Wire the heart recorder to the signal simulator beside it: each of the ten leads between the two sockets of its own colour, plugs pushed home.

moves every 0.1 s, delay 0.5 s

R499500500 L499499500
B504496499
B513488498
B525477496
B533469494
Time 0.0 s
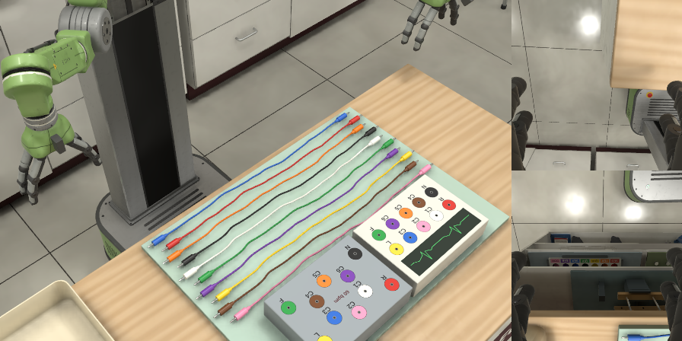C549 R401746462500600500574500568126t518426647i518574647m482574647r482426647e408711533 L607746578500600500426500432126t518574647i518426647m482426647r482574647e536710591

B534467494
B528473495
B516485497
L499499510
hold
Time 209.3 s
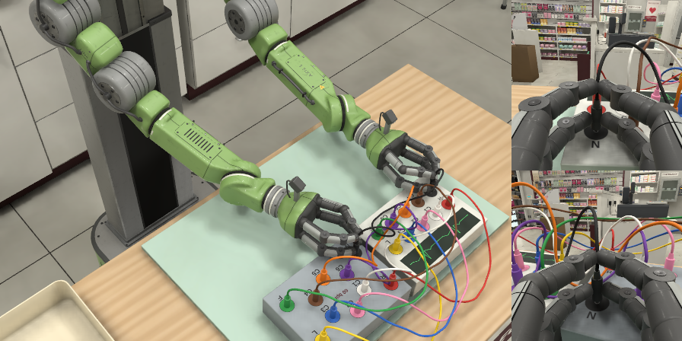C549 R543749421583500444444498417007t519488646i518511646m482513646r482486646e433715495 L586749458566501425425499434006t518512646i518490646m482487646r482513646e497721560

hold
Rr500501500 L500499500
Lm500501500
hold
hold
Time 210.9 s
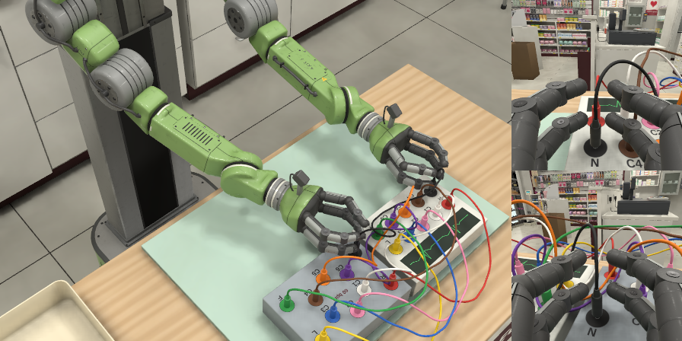C549 R544743420583504444444499417017t519484647i518517647m482517647r482484646e432714496 L587743457566503425425500434018t518517646i518483646m482484646r482517647e496720560

Rt500505500i500494500m500495500r500505500 Lt500496500i500505500m500505500r500495500
Rt500505500i500494500m500500499r500501500 Lt500496501i500505500m500500499r500499500
Rt500505498i500492496m500491496r500509496 Lt500496500i500505500m500499499
Rt500512493i500481489m500479489r500521489 Lt500495500i500505500
R499500500t500515491i500478487m500475488r500524487 L499500501t500494499i500506499
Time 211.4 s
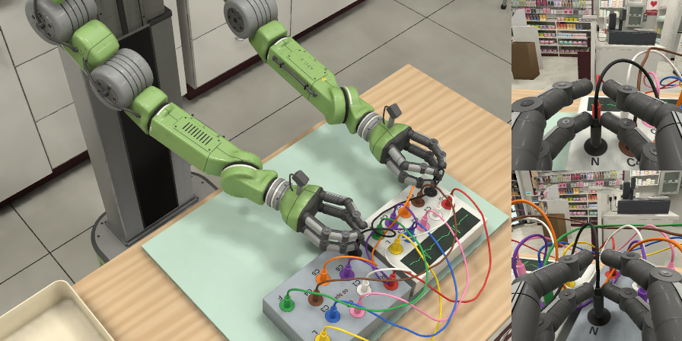C549 R544744421583503445444501417001t519492647i518509647m482511647r482490647e432714496 L587744457566503425425500434004t518510646i518491647m482490647r482510647e496720560

R499501501t500521488i500471482m500468482r500531481 Lt500494499i500507499
R499502501t500522487i500469480m500466480r500534479 L499501501t500496499i500504498m500501500r500497499
R499505501t500523486i500467478m500465478r500535477 L499504501t500490495i500515492m500512495r500486494
R499509501 L499508501t500486493i500521489m500518492r500480491
R498514501 L499513501t500485492i500522488m500519491r500480490
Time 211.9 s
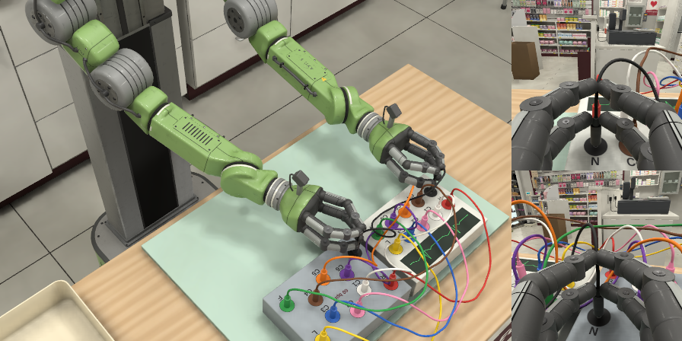C549 R544744421583503445444501417000t519495646i518505646m482509646r482492646e432714496 L587744457566503425425500434000t518507648i518493648m482489647r482510647e496720561

R498519502 L498518502501501501500t500484491i500525486m500522489r500477488
R498523502 L498523502t500481490i500528484m500525487r500474486
R499524501 L498527502t500479488i500531481m500528485r500471483
R498526501 L499527502t500477486i500534478m500531482r500469480
R498526501 Lt500475484i500537474m500534479r500466477
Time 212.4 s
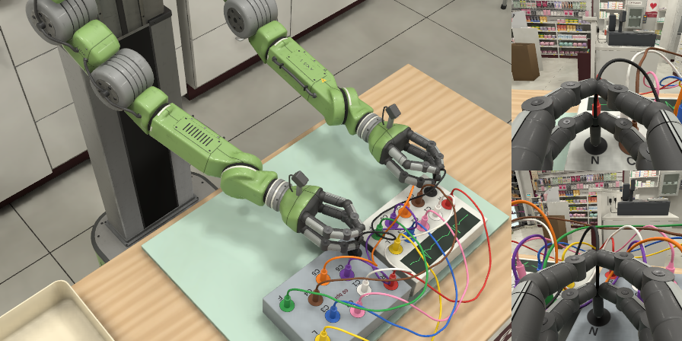C549 R544744421583502444444501417000t519496646i518505646m482508646r482492646e433714495 L586744458566502425425500434000t518505647i518495647m482490646r482508647e497720560

hold
L499525502
Li500537475
hold
hold
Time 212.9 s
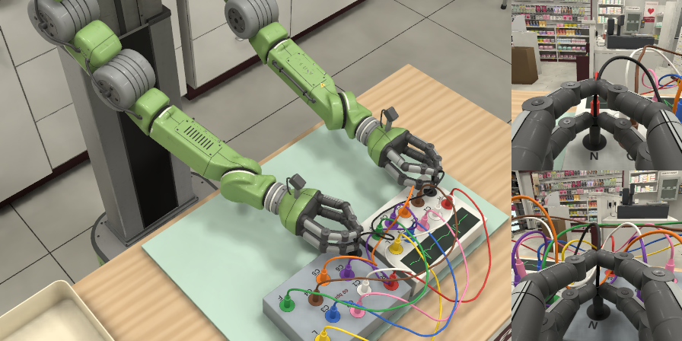C549 R544746421583499444444501417000t519496646i518505646m482508646r482492646e435714494 L586746458566499425424500434000t518504647i518495647m482490646r482508646e498720558

R499513501501500502500t500520488i500471481m500469481r500532480 L499512502502500502500t500478487i500533478m500530482r500469481
R499502501501500500500t500508495i500486492m500483491r500517491 L499502501500500501500t500491493i500517489m500516491r500484490
R500500501t500493500i500504500m500501499r500498499 L499500501500500500500t500506499i500497498m500499499r500502499
R499500501500500500500t500488501i500511501m500508500r500491500 L499499501t500512500i500489499m500493501r500509500
Rm500509500r500490500 Lt500512501i500486500m500492501r500510501
R497500502m500508501r500491501 L497499503t500509501m500492501r500509501
